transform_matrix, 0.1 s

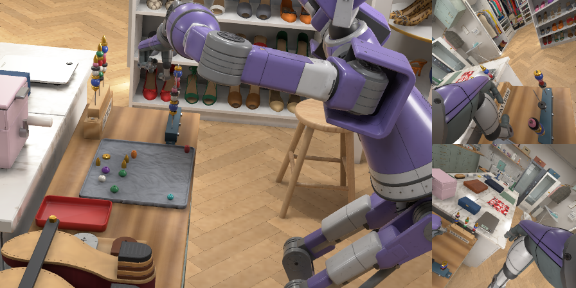R 517 -324 420, 0 0 -100, 100 0 0, 96, tips 15 -12 123, 21 106 124, 4 106 125, -13 107 122. L 554 -73 173, 2 -2 -100, -72 69 -3, 16, tips 17 -25 107, 17 -68 108, 6 -44 71, -10 -41 64. Base. Camera 343 1640 879, 2 -89 -46, -99 -7 9
right matrix: 0.000 1.000 0.001 0.517 1.000 0.000 0.000 -0.324 0.000 0.001 -1.000 0.420; gripper: 0.096; thumb: 0.015 -0.012 0.123; index: 0.021 0.106 0.124; middle: 0.004 0.106 0.125; ring: -0.013 0.107 0.122
left matrix: -0.690 -0.723 0.018 0.554 -0.723 0.690 -0.020 -0.073 0.002 -0.027 -1.000 0.173; gripper: 0.016; thumb: 0.017 -0.025 0.107; index: 0.017 -0.068 0.108; middle: 0.006 -0.044 0.071; ring: -0.010 -0.041 0.064
base: 0.000 0.000 0.000

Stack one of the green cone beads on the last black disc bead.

right matrix: 0.000 1.000 0.001 0.517 1.000 0.000 0.000 -0.324 0.000 0.001 -1.000 0.421
left matrix: -0.693 -0.720 0.015 0.575 -0.721 0.693 -0.016 -0.023 0.001 -0.022 -1.000 0.156; thumb: 0.016 -0.025 0.107; index: 0.017 -0.069 0.108; middle: 0.006 -0.043 0.074; ring: -0.010 -0.040 0.066
